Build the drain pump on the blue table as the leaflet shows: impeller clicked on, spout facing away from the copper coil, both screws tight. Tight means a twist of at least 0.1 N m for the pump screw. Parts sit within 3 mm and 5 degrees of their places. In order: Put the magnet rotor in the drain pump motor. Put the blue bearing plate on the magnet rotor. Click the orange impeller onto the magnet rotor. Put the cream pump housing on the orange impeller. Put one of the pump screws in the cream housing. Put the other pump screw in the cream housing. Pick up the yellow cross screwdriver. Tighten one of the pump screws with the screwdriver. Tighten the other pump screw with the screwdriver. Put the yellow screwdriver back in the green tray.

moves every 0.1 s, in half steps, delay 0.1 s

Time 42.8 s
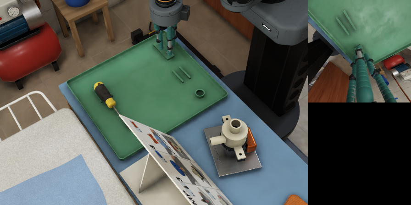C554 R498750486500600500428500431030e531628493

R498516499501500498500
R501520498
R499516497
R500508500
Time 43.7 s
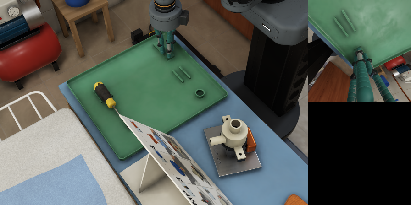C554 R497754485501600501428501431020e527630492

hold
hold
hold
hold
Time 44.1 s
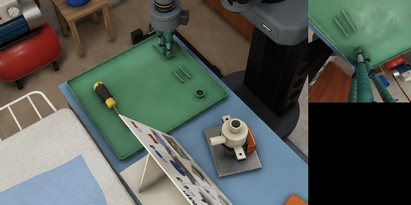C554 R497754485501600501428501431010e527630492

hold
hold
R500496500
R500490500
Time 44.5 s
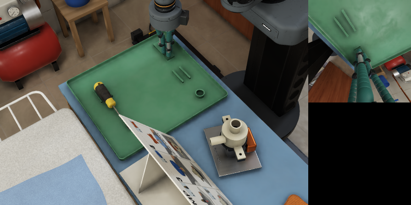C554 R497754485501600501428501431009e527630492

R501476498
R501462494
R509454478
R520454456
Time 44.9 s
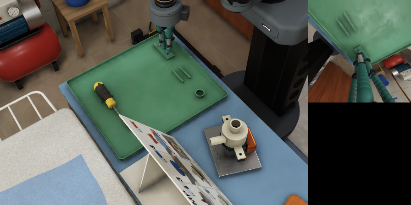C554 R498748484500600500428500431009e532628493

R532458426
R543460402500502500500
R549464387
R553466385
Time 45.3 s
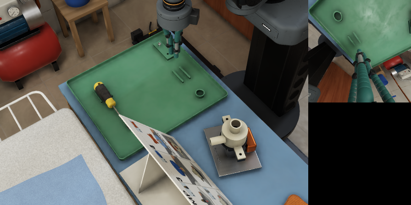C554 R505739468500600501427501431009e544626488

R553466382e538502451
R551466384498502499500e533504450
R551466384e526506450
R551466384e522508450
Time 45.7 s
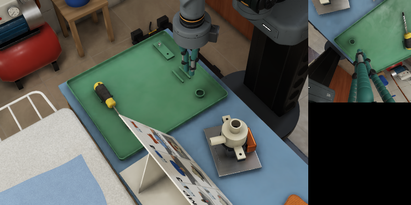C554 R515732446500600502427501432009e552627477

R551466384497500498500e518510445
R551468384
R551468384498502499500
R551470384
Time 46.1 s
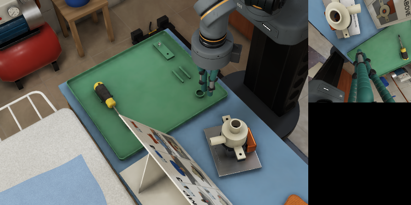C554 R527724418501600502426502432009e556629465

R551476384
R551486384
R548504389497500501500
R541524401496502500500
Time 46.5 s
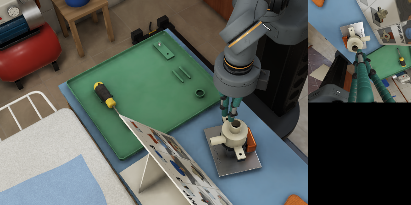C554 R539719393501600502426502433009e558636448

R529546426
R517560454
R505558477
R500548493
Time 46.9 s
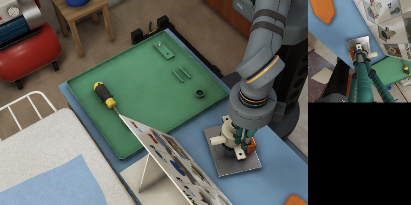C554 R545728380501600502425502434009e560646435

R497532498
R497518501
hold
hold
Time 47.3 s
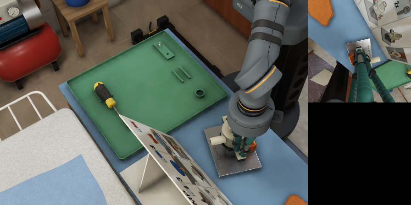C554 R545735379501600500425501434009e560648433

hold
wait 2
R500502500502500501500
R500506500
R502508501
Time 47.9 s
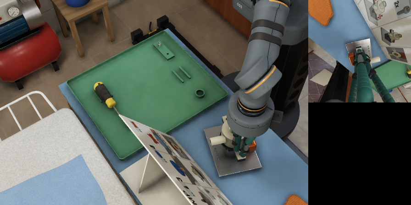C554 R545735379501600501425501434009e560648433

R502508501
R499510502
R499512502
R500512500
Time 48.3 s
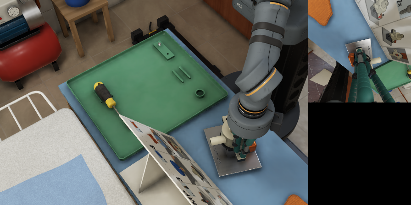C554 R545737379500600501425501434009e560648433

R500512500
R500510500
hold
hold
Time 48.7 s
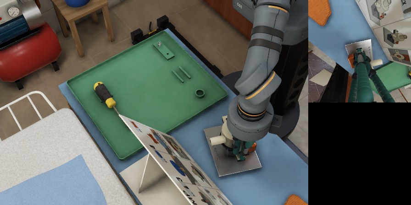C554 R545740379500600501425501433009e560649432

R500502500502500501510
R500502500502500501508
R500502500
hold
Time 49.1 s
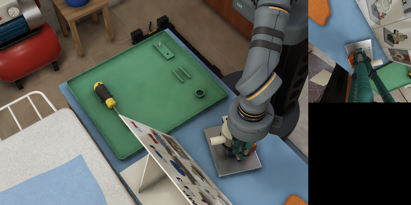C554 R545740379500600502425501434016e560649432

R500498500
R500492500
R500478500
R498460499
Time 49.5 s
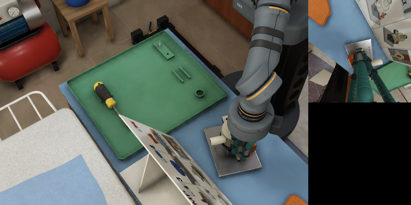C554 R545740379500600502425501434018e560649432

R497442505
R494430513500504500500
R485430531500508500512
R473440559500514500500
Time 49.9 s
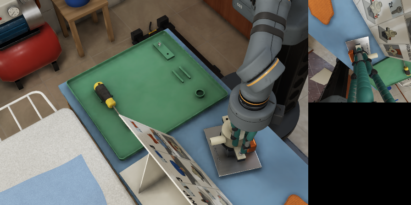C554 R544728380500600501425501434018e560646436

R460460583501522498500e496452566
R453484602501526498500e496454575
R450504610503528499500
R447518615503530499500
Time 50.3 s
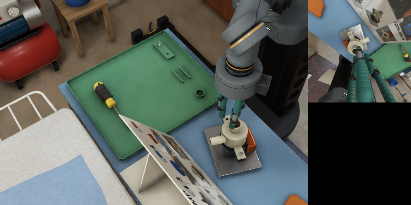C554 R538719393500600500417500444030e559636449

R445528614502530501500
R448534614502528501500
R449536612503528499500
R447538611503530499500
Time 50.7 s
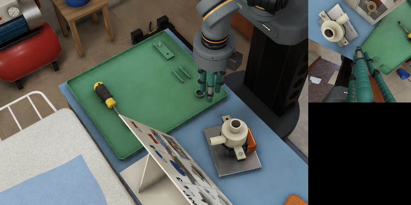C554 R525724421500600500406500465030e557629465

R447538611503528499500
R449536612502528501500
R449536612502528501500
R449536612502528501500
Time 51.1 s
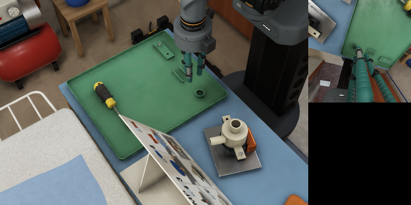C554 R514732444500600500401500486030e553627476

R447536611502528501500e461502528
R446538613502530501500e454504528
R450536610502528501500
R449536612503528499500
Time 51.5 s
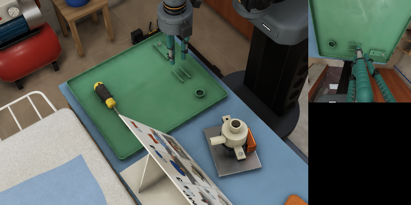C554 R503741468500600500400500507030e544627483

R451534604502526501500
R457530591502524501500
R468522567502518501500
R480512539502510501500
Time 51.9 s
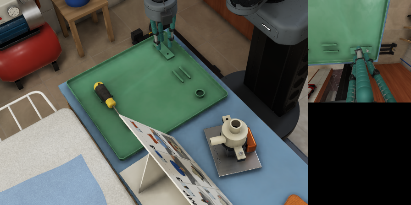C554 R494747488501600500403501524030e531629493

R491506518
hold
R500500500502500501500
hold
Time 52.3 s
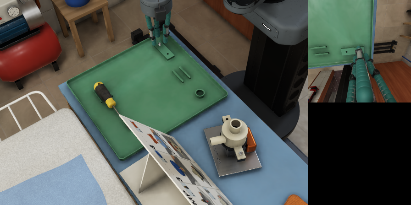C554 R490750496501600500405500531030e527630496

hold
hold
R500504500500500500490
R501510498
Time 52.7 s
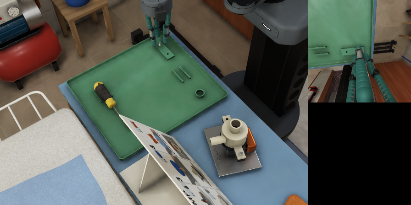C554 R490750496500600501405500531030e527630495

R501518498
R499520497
R500516500
R500510500499500502500
